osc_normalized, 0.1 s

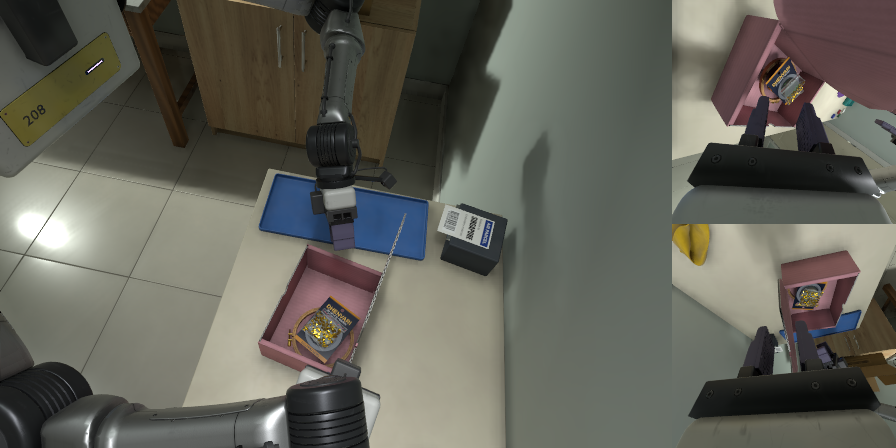R 644 -194 259, -2 34 -94, -100 -7 0, 30. L 535 74 170, 41 -50 -76, 40 -65 64, 36. Base. Camera 650 -309 856, -17 50 -85, 90 42 7

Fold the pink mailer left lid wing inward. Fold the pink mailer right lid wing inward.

[0.000, 0.000, 0.000, 0.000, 0.000, 0.000, 0.37, 0.025, 0.098, 0.036, -0.102, 0.144, 0.097, 0.23, 0.000, 0.000, 0.000]
